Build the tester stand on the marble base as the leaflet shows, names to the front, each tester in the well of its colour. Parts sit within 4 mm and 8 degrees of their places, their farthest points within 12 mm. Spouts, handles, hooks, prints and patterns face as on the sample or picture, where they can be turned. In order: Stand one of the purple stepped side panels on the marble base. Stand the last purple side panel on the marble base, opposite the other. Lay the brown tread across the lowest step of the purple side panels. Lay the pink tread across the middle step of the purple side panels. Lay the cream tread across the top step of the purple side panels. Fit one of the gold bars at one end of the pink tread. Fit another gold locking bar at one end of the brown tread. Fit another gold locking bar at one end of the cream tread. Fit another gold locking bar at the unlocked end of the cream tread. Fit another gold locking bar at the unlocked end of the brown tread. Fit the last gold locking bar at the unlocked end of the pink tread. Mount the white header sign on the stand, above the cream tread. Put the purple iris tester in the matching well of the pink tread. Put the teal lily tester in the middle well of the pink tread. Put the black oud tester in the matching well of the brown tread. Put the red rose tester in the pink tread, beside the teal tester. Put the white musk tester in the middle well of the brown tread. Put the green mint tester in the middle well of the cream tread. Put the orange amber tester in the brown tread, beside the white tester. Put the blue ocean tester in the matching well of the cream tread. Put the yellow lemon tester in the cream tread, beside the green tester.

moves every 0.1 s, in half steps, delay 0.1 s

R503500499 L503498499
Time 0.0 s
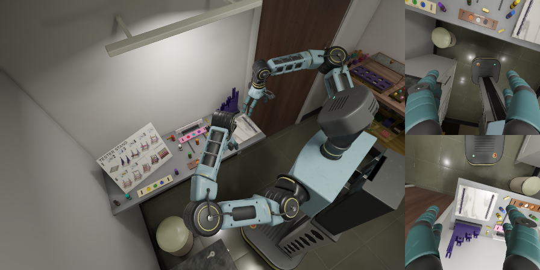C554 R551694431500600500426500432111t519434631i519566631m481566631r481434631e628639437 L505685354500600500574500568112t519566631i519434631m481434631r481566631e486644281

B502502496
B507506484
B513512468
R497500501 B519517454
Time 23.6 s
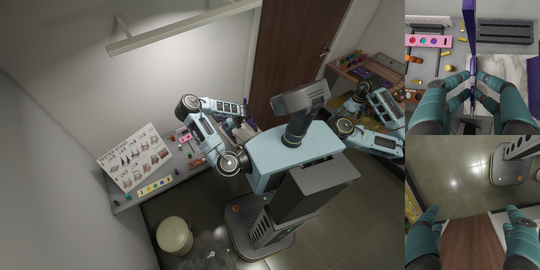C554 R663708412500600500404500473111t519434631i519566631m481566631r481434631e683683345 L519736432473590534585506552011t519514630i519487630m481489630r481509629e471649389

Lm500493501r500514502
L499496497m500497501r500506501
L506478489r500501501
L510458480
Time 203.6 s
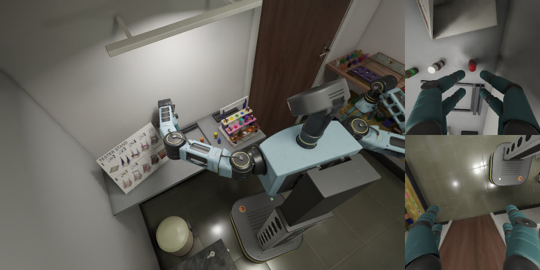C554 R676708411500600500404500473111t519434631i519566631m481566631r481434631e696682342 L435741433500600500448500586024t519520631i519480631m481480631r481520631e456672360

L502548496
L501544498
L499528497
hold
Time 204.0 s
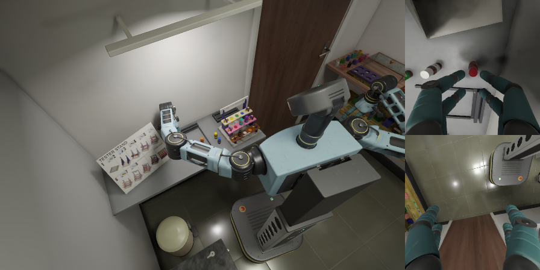C554 R676708411500600500404500473111t519434631i519566631m481566631r481434631e696682342 L436749432500600499448501586024t519520631i519480631m481480631r481520631e457675362

hold
Lt500496500i500505500m500505500r500496500
hold
Lt500496500i500505500r500496500
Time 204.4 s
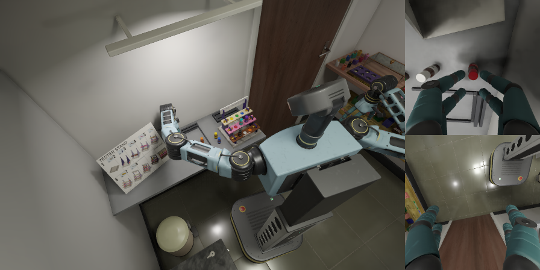C554 R676708410500600500404500473111t519434631i519566631m481566631r481434631e696682342 L435749432500600500448501586020t519518631i519482631m481482631r481519631e457675362

L501500498t500499500i500501500m500501500r500498500
Lt500492498i500512496m500512496r500488496
Lt500483492i500526487m500526487r500474487
Lt500476486i500535477m500535477r500466478
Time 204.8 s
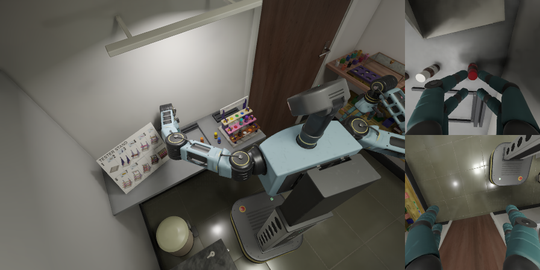C554 R676708411500600500404500473111t519434631i519566631m481566631r481434631e696682342 L436750432500600500448501586012t519514631i519486630m481490629r481511629e457675362

Lt500480490i500530482m500522486r500478487
Lt500484493i500526486m500517490r500483491
Lt500486494i500525487m500515492r500485492
Lt500487495i500523488m500514493r500486493
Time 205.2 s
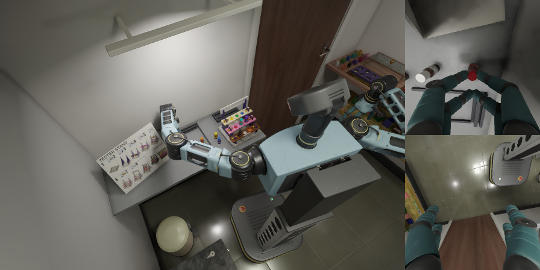C554 R676708411500600500404500473111t519434631i519566631m481566631r481434631e696682342 L436750432500600500448501586010t519513630i519487630m481495627r481506627e457675362

Lt500488495i500522489m500512493r500488494
L501494498t500489496i500520491m500511495r500490495
L506478497500502500500i500518491m500509495r500491495
L518458496500504500500t500490496i500517492m500508496r500492496
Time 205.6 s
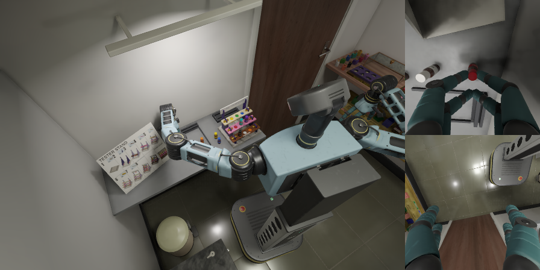C554 R676708411500600500404500473111t519434631i519566631m481566631r481434631e696682342 L436749432500600499448501586010t519513630i519487630m481495628r481506627e457675361

L549444492500508500500t500491496i500516493m500507496r500493497
L584442485500514500500i500515493r500494497
L612446480500522500500t500491497m500506497
Re501500503 L627452478498528499500m500507497r500493497e492476473
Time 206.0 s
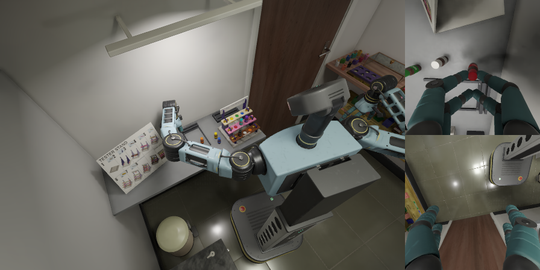C554 R676708411500600500404500473111t519434631i519566631m481566631r481434631e696682342 L446740431500600500454500589011t519514630i519487630m481495627r481506628e454671355

L634458477498534499500t500490496i500517492m500508496r500492496e496478487
L635458478496538498500
L635456478497542496500i500516493m500507496r500493496
L633452479497546496500
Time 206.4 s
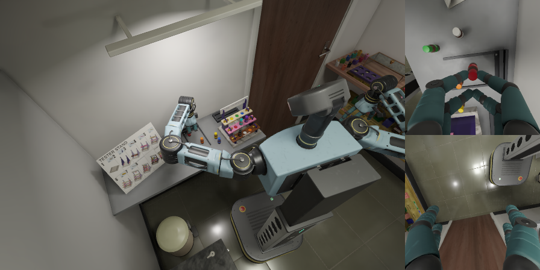C554 R676708411500600500404500473111t519434631i519566631m481566631r481434631e696682342 L469732427499600499473500596011t519514630i519487630m481495628r481506627e454667354

L632448481498552499500
L631444483498556499500
L632446485498558499500e525470551
L633450491496560498500i500517492m500508496r500492496
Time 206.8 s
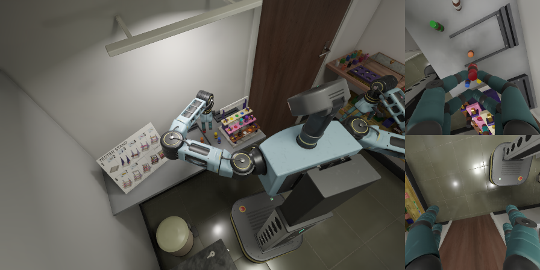C554 R676708411500600500404500473111t519434631i519566631m481566631r481434631e696682342 L493723424499600499505501600011t519514630i519487630m481495627r481506627e456664360

L636462499496558500500
L638478509498556499500
L632504519498546499500
L619526526498534499500
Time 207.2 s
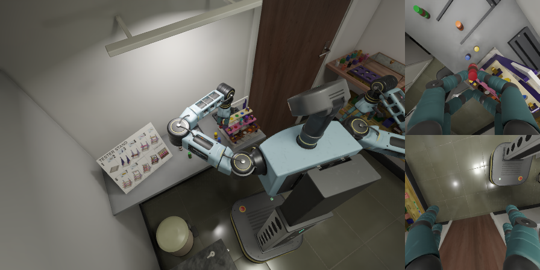C554 R676708411500600500404500473111t519434631i519566631m481566631r481434631e696682343 L517717425497600498539503592011t519514630i519487630m481495627r481506627e466660374

L592536528499520497500
L564536524501510498500
L534524513
hold
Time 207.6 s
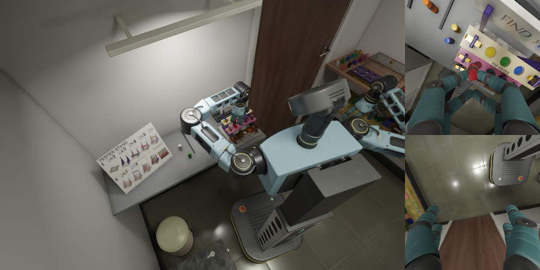C554 R676709411500600500404500473111t519434631i519566631m481566631r481434631e696682342 L533723430497600497550504586011t519514630i519487630m481495627r481506627e475662384

hold
L499500497501500498500
hold
hold
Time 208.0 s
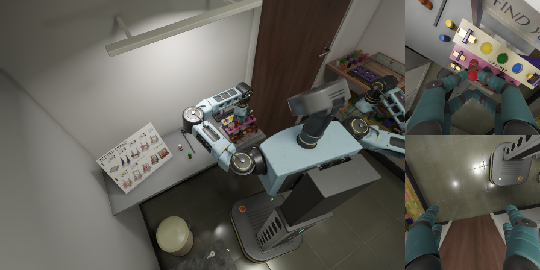C554 R676708411500600500404500473111t519434631i519566631m481566631r481434631e696682342 L534724430497600498551503586011t519514630i519487630m481495627r481506627e475662385

L498498499
L497504501501502498500
L494518503502504496500
L492526503
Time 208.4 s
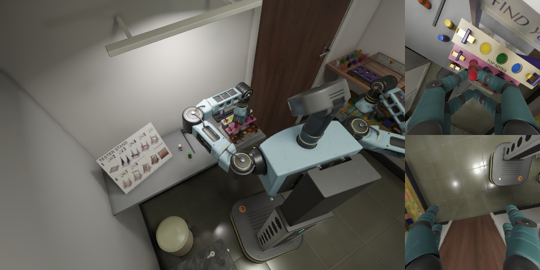C554 R676709411500600500404500473111t519434631i519566631m481566631r481434631e696682342 L534725431498600498552502586011t519514630i519487630m481495627r481506627e474663384

L494528499
L496520498500502500500t500495498i500509496m500504498r500496498
Lt500501500i500501500m500501500r500501500
Lt500502500i500498500m500498500r500502500
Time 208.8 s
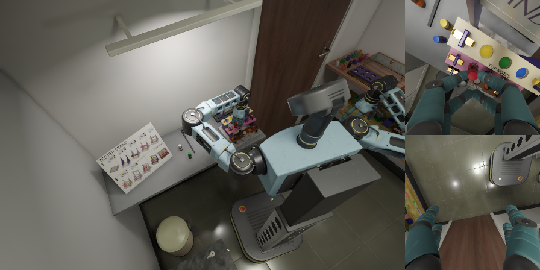C554 R676708411500600500404500473111t519434631i519566631m481566631r481434631e696682342 L533729431499600498553502585012t519515630i519486630m481494627r481507627e474665384

L499500497t500504500i500496500m500496500r500504500
Lm500496500
Li500497500m500496501r500504501
Li500497500m500493502r500506502
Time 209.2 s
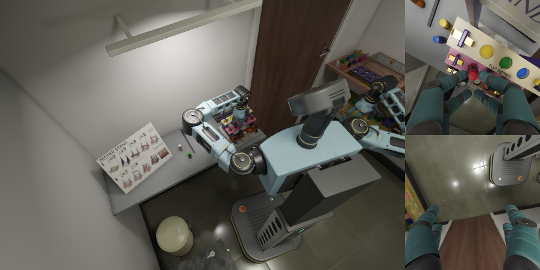C554 R676708411500600500404500473111t519434631i519566631m481566631r481434631e696682342 L533729431499600498553502585020t519518630i519483630m481490628r481511628e474665384

Lt500501501m500492503r500507503
Lm500492502r500506502
Lr500505502
Lt500501500m500497501
